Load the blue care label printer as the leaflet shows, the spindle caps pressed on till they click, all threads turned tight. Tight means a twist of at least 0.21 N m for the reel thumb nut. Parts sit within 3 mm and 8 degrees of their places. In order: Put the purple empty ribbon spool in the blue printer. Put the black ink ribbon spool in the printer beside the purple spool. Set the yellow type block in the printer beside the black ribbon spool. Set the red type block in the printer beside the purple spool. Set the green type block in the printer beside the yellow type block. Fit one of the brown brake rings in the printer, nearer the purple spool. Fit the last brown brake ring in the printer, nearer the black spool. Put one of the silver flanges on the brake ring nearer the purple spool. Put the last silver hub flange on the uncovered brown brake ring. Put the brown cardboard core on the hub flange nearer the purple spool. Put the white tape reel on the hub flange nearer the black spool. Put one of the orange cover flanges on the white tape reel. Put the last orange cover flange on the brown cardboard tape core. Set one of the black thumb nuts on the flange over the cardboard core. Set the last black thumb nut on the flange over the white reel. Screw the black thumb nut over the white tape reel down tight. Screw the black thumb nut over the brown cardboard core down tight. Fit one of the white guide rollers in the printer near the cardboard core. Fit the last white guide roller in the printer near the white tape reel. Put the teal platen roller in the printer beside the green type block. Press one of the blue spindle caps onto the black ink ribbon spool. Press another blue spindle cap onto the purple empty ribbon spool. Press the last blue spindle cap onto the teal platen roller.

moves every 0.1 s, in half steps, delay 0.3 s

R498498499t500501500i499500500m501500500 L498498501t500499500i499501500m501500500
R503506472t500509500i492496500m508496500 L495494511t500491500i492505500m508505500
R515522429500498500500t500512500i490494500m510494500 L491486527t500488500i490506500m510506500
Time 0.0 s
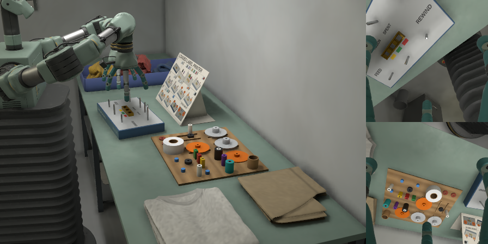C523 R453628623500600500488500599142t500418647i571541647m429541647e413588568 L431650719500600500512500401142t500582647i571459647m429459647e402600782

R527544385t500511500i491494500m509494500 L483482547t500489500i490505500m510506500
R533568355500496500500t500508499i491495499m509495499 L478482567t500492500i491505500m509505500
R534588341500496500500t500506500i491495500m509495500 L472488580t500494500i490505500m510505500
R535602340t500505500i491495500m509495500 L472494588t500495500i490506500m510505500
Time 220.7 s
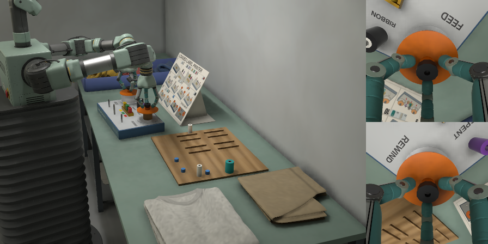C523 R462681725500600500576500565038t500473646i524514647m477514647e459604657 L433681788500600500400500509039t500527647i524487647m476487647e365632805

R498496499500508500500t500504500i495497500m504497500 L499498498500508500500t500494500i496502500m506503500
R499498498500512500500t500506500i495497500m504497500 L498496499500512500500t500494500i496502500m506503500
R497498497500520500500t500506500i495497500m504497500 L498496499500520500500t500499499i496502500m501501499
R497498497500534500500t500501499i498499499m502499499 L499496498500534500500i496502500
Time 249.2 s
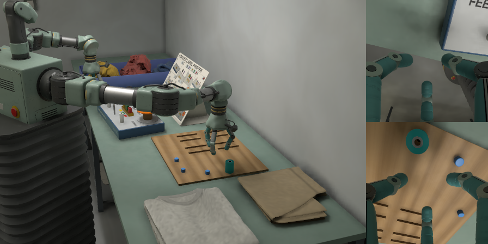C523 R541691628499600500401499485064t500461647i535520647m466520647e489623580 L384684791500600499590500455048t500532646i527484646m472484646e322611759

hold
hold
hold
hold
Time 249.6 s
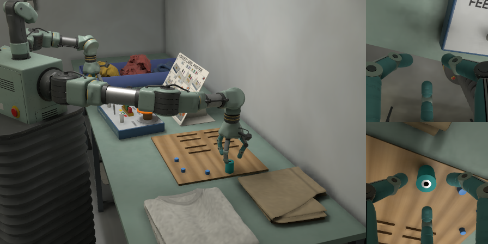C523 R551695620499600500401499485064t500461647i535520647m466520647e490625585 L384684791500600499590500456048t500532646i527484646m472484646e322611759

hold
hold
R495496503 L496498499
R493496504 L496498501
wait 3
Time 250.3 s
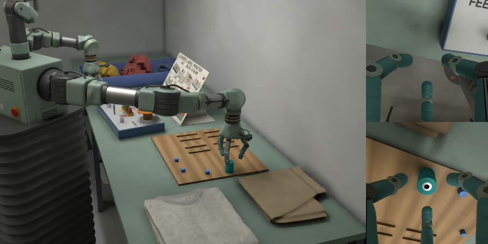C523 R552695619500600500401500485064t500461647i535520647m466520647e490625585 L384684791500600499590500455048t500532646i527484646m472484646e322611759

hold
R496506499t500506500i495498500m505497500
R496516499 L496498499
R496526499t500506500i495498500
R496530499t500506500i495497500m505497500
R496528499t500506500i496497500m505497500
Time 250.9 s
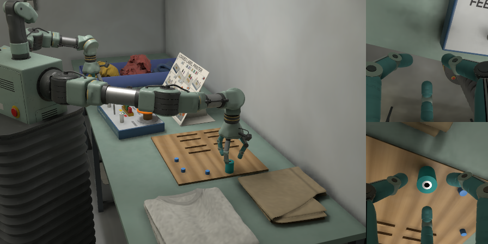C523 R551695620500600500401500485062t500462647i534519647m466519647e490625585 L384684791500600499590500456048t500532646i527484646m472484646e322611759

R496524499t500506500i496497500
R498516499t500506500i495497500m505497500
R498510499t500506500i495497500m505497500
Rt500506500i495497500
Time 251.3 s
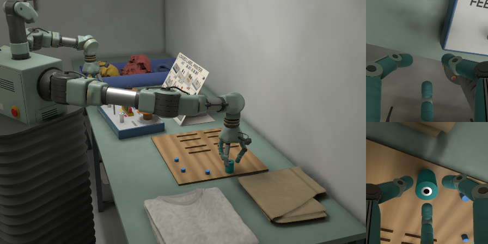C523 R551700620500600500401500485046t500470647i528516647m473516647e490627586 L384684791500600499590500455048t500532646i527484646m472484646e322611759

Rt500506500i495497500m505497500
Rt500501500i495497500m505497500
Rt500502499i498499499m501499499
Rt500507496i492495496m507496496
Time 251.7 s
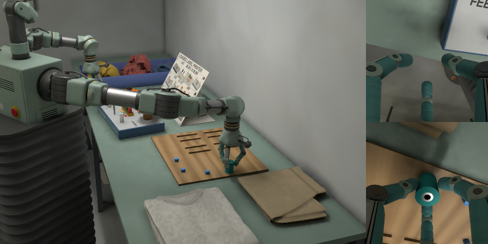C523 R551703620500600500401500485035t500476647i523513647m477513647e490628587 L384684791500600499590500455048t500532646i527484646m472484646e322611759

Rt500513494i486492493m514492493
Rt500516493i482490491m518490491
R496494499i482490491
R496482499t500514494
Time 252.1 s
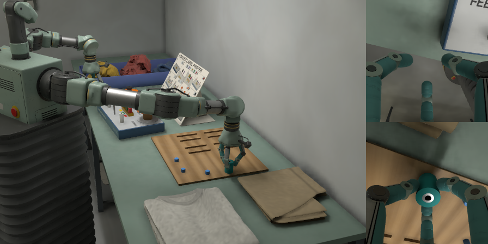C523 R551703620500600500401500485029t500480646i520511647m480512646e490629587 L384684791500600499590500456048t500532646i527484646m472484646e322611759

R496464499m517489491
R496432499
R491408504
R463406531
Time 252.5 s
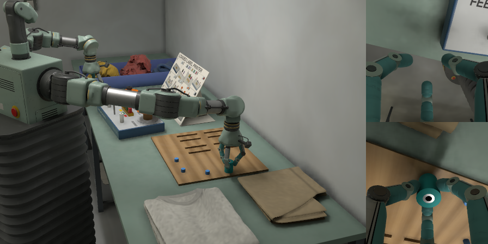C523 R551702620500600500401500485028t500481646i520512646m480512646e490628587 L384684791500600499590500455048t500532646i527484646m472484646e322611759

R427418563
R393438598
R371450619e499480496
R360458628e502484517
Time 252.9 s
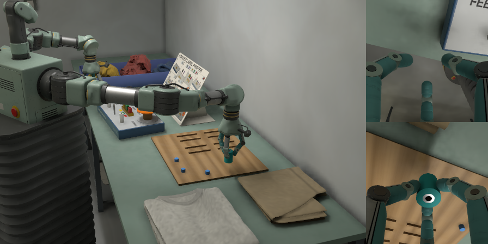C523 R549690622500600500401500485028t500481646i520512646m480512646e490624584 L384684791500600499590500455048t500532646i527484646m472484646e322611759

R355464631e507484535
R355468633
R355468633
R354468635
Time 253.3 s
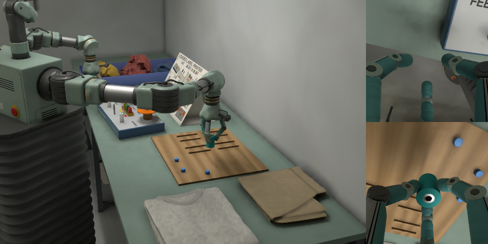C523 R531683639501600500401501485028t500481646i520512646m480512646e489620581 L384684791500600499590500456048t500532646i527484646m472484646e322611759

R355468633
R355472633
R355472633
R354474635502500501500
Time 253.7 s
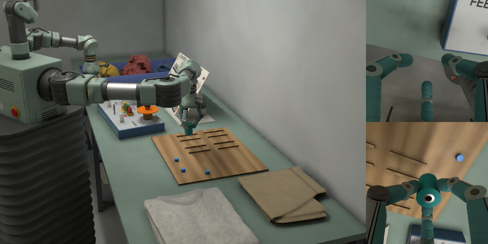C523 R512679657501600500401501485028t500481646i520512646m480512646e491619590 L384684791500600499590500455048t500532646i527484646m472484646e322611759

R354474635
R355476633
R355476633
R355480633
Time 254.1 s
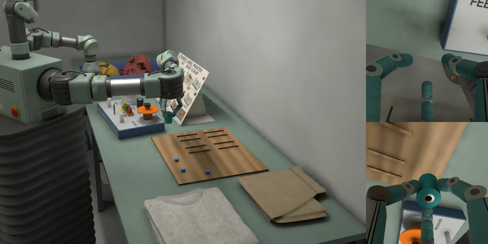C523 R487675681501600500401500485028t500481646i520512646m480512646e492618608 L384684791500600499590500455048t500532646i527484646m472484646e322611759

R355484633
R355490633
R355496633
R355502633
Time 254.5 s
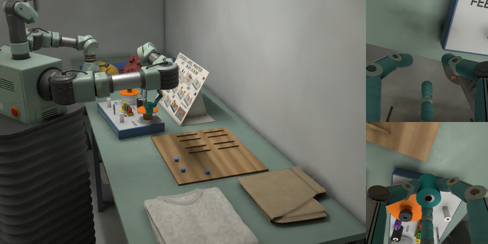C523 R467672699501600500401501485028t500481646i520512646m480512646e488617632 L384684791500600499590500455048t500532646i527484646m472484646e322611759

R357508631
R363512625i482489490
R375514611
R400516589
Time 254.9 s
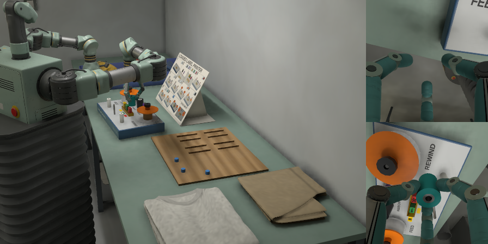C523 R442671723500600500401500485028t500481646i520512646m480512646e476617657 L384684791500600499590500455048t500532646i527484646m472484646e321611759

R425516565
R457512538
hold
hold
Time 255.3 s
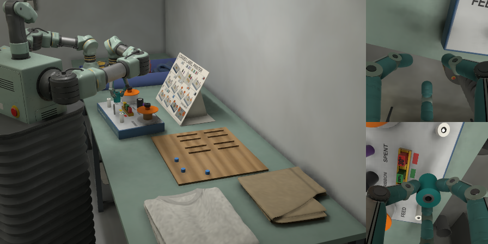C523 R423674740500600499401500485027t500481646i520511646m480512646e458618676 L383684791500600499590499455048t500532646i527484646m472484646e321611759

hold
R499496498
hold
hold
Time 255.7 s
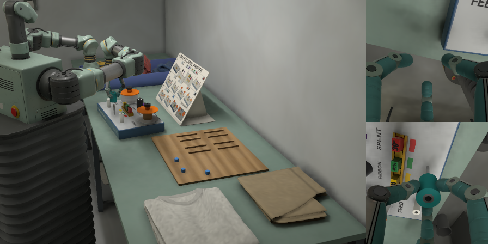C523 R419676744500600500401500485027t500481646i520511646m480512646e452619681 L384684791500600499590499455048t500532646i527484646m472484646e321611759

R501502496
R503508495
R504514493
R503516495
R502516494
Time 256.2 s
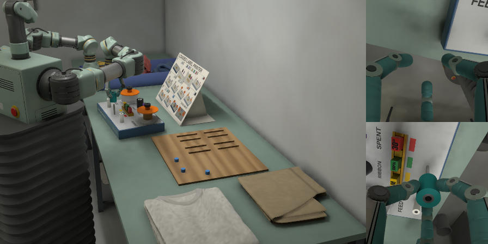C523 R419676744500600500401500485027t500481646i520511646m480512646e452619681 L383684791500600499590499455048t500532646i527484646m472484646e321611759

R499514496
R499510496
hold
hold
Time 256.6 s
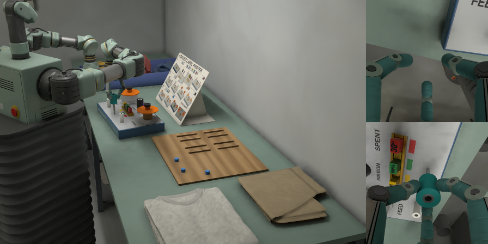C523 R420678744500600500401500485027t500481646i520511646m480512646e452621681 L383684791500600499590499456048t500532646i527484646m472484646e321611759

hold
hold
hold
hold
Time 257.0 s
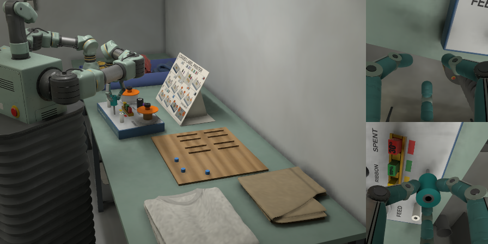C523 R419680744500600500401500485027t500481646i520511646m480512646e452622681 L384684791500600499590499455048t500532646i527484646m472484646e321611759

R502498494
R504498493
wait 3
R499520496
R499542496
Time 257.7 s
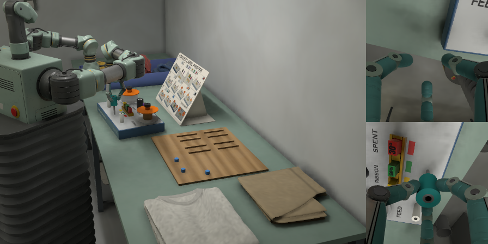C523 R420680743500600500401500485027t500481646i520511646m480512646e453622680 L383684791500600499590499456048t500532646i527484646m472484646e321611759

R499564496
R501568496
R501554496
R501534496
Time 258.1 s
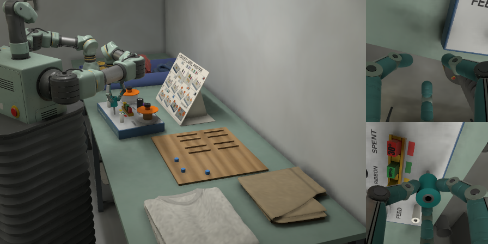C523 R420682743500600500401500485027t500481646i520511646m480511646e453623680 L383684791500600499590499456048t500532646i527484646m472484646e321611759

hold
hold
hold
hold
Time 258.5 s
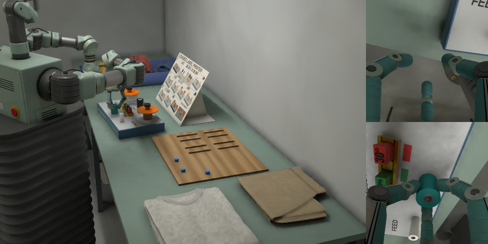C523 R420692743500600500401500485027t500481646i519511646m480511646e452629680 L383684791500600499590499455048t500532646i527484646m472484646e321611759

R501500496t500507498i491494496m509494496
R501498496t500499500i499500500m501500500
R501490496t500499500i501501500m499501500
R501476496t500498500i502501500m498501500 L503494490
R501448496t500497500i503501500m497502500 L517476469
R504422493t500491500i507504500m494504500 L532456442
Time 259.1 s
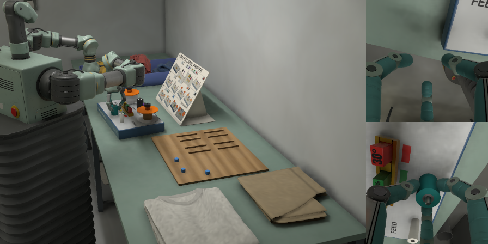C523 R420693743500600500401500485029t500480647i520512646m479512646e452630680 L383684791500600499590499456048t500532646i527484646m472484646e321611759

R529408468t500491500m494504500 L552440406
R562408440i504502500m497502500 L565438381502500501500
R600420407499500502500t500497500 L576444363
R624436386 L582452356
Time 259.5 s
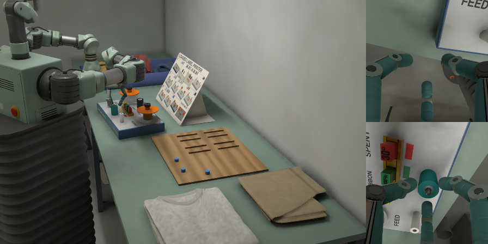C523 R420687743500600500401500485038t500475647i523514647m476514647e453626680 L385682788500600499590499455048t500532646i527484646m472484646e322610759

R630454379 L578464364
R622470386 L568476379
R598490406 L550492408
R573502428 L532504434
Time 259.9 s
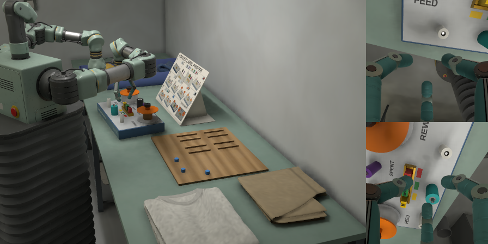C523 R435674730500600501401500485048t500468647i527516647m472516647e465618670 L398673767500600500590500455048t500532646i527484646m472484646e327603757

R542508458e528516456 L516508463
R520506479 L507506481
hold
hold
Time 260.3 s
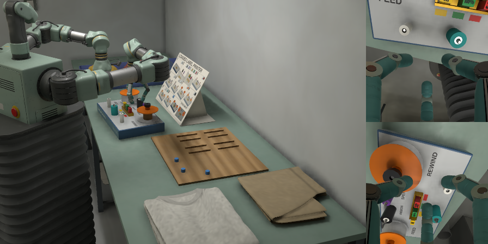C523 R450672716499600501401499485048t500468647i527516647m472516647e479616653 L406672753500600500590500456048t500532646i527484646m472484646e336602755

hold
hold
hold
hold
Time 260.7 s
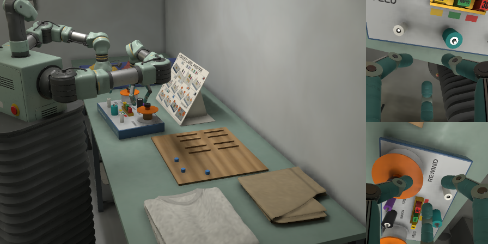C523 R452673714499600500401499485048t500468647i527516647m472516647e481617650 L407673752500600500590500456048t500532646i527484646m472484646e337602755

hold
R498498499 L499496498
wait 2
R498496499 B499497496
B496488485
B490474468
B485460452
B480450438
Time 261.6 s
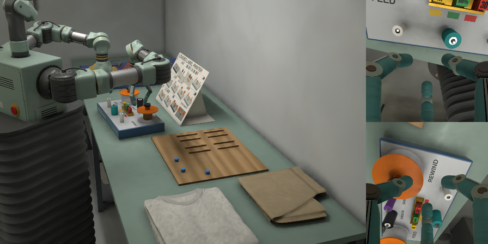C523 R452673714500600500401500485048t500468647i527516647m472516647e481617649 L407672751500600500589500455048t500532646i527484646m472484646e338602755

B477443429
R500498494 B474440424
B475440426
B477445431
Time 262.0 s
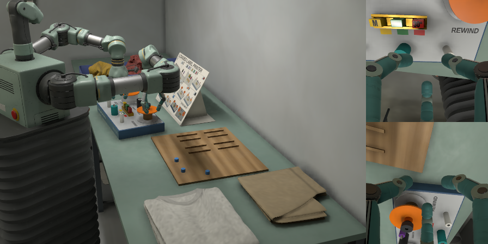C523 R469673690500600500400500497048t500468647i527516647m472516647e490617621 L429672732500600500584499445048t500532646i527484646m472484646e361601743

B481454442
B486465455
L495500509 B492478473
hold
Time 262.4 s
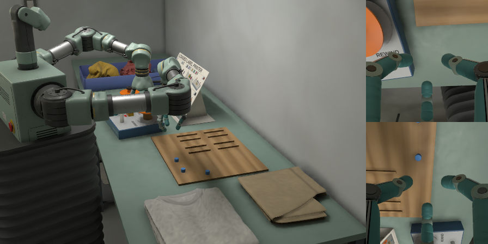C523 R494673636499600501402499519048t500468647i527516647m472516647e498617572 L464672686500600500569500428048t500532646i527484646m472484646e395601718

hold
hold
hold
hold
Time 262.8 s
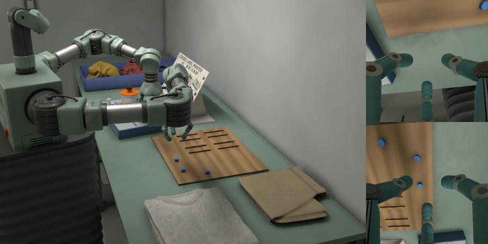C523 R498673620499600501403499526048t500468647i527516647m473516647e498617551 L472672672500600500564500423048t500532646i527484646m472484646e409602704

hold
hold
hold
hold
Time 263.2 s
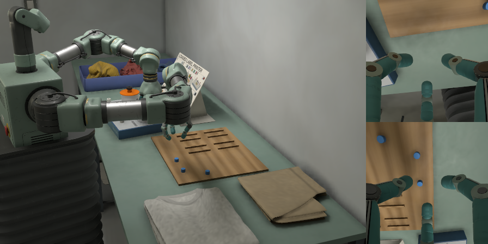C523 R498673622500600500403500526048t500468647i527516647m473516647e498617551 L471672673500600500564500424048t500532646i527484646m472484646e409602704

hold
hold
hold
hold
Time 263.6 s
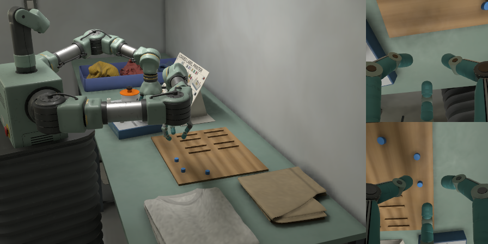C523 R498673621500600500403499526048t500468647i527516647m473516647e498617551 L471672673500600500564500424048t500532646i527484646m472484646e409602704

R533500478 L520502472
R569506458 L544512445
R608522436 L571530411
R631540421 L587550393
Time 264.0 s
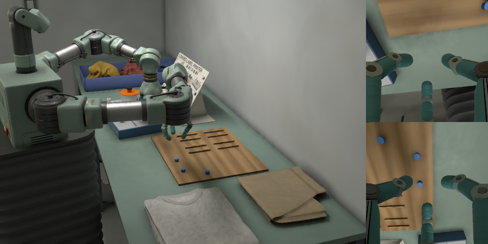C523 R498673621500600500403500526048t500468647i527516647m473516647e498617551 L471672673500600500564500424048t500532646i527484646m472484646e409602704

R639558413 L594566382
R639568413 L591578384
R625572422 L582578396
R607568433 L568574410
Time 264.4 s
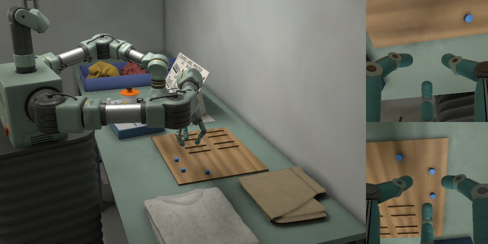C523 R514676613499600500403499526048t500468647i527516647m473516647e499618544 L482677661500600500564500424048t500532646i527484646m472484646e419605696

R577560452 L549562434
R550546468 L530548456
R525528484499500498500 L514530477
hold
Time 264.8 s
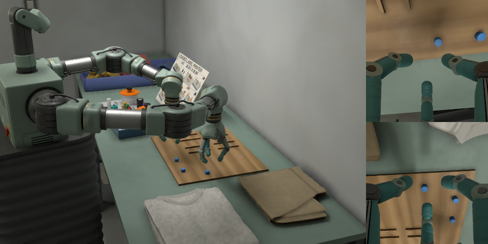C523 R534688601499600500403499526048t500468647i527516647m473516647e499623539 L495690645499600500565501424048t500532646i527484646m472484646e433614678

R501502498
hold
hold
hold
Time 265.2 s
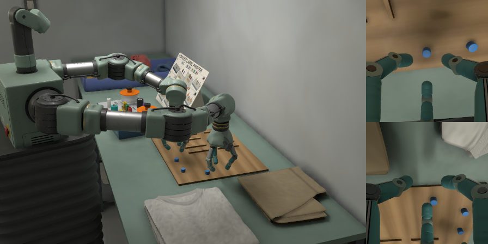C523 R539693598499600500403499526048t500468647i527516647m473516647e499626540 L498695641500600500564500424048t500532646i527484646m472484646e436619671

L498516501t500496500i497502500m503502500
L498534501i496502500m504502500
L497550503t500496500i496502500
L497554503t500496500i496502500m504502500
L497550503t500496500i496502500m504502500
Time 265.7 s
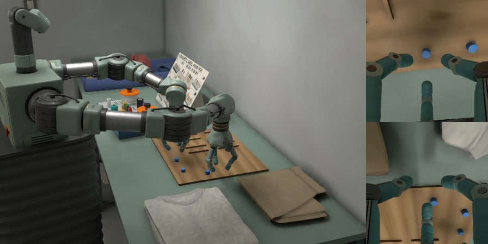C523 R539693598500600500403500526048t500468647i527516647m473516647e499626540 L499695640500600500564500424047t500531646i527485646m473484646e436620671

L496542501t500496500i496502500m504502500
L496530501t500496500i496502500m504502500
L496520499t500496500i496502500m504502500
Lt500496500i496502500m504502500
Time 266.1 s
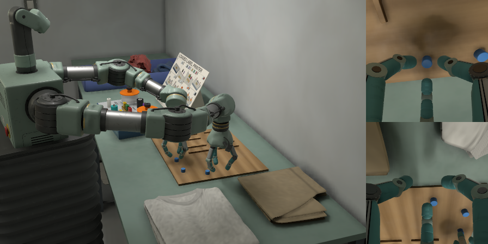C523 R539693598500600500403500526048t500468647i527516647m473516647e499626540 L499704641500600500564500424034t500525646i521487646m478487646e437625670

L496504501t500496500i496503500m504503500
Lt500496500i496503500m504503500
L496498501t500496500i496503500m504503500
Lt500496500i496502500m504502500
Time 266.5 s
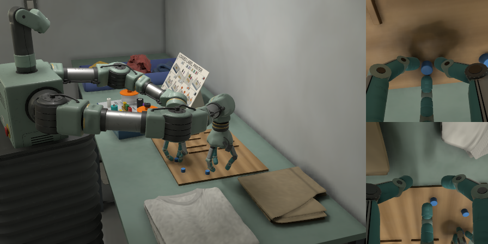C523 R539693598500600500403500526048t500468647i527516647m473516647e499626540 L499708641500600500564500424024t500520646i517490646m483489646e437628669

Lt500496500i496502500m504502500
Lt500499499i498501499m502501499
Lt500496497i493504496m506504496
Lt500492496i489506493m511506493
Lt500491496i488507493m512507493
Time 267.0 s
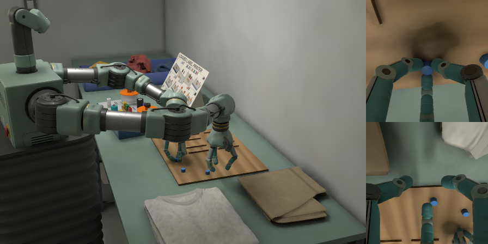C523 R539693598500600500403500526048t500468647i527516647m473516647e499626540 L499708641500600500564500424015t500516647i513492647m486492647e437628669

hold
R495496503
R491492512 L496488501
R483488524501500498500 L496472501i489506494m511506494
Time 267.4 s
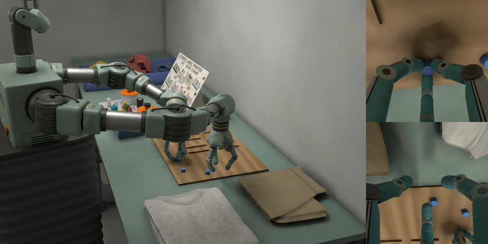C523 R539693598500600500403500526048t500468647i527516647m473516647e499626540 L499708641500600500564500424013t500515646i512493646m487493646e437628669

R475488541 L498438501
R469492554 L491408504
R464498563 L464404517
R464504565 L433420534
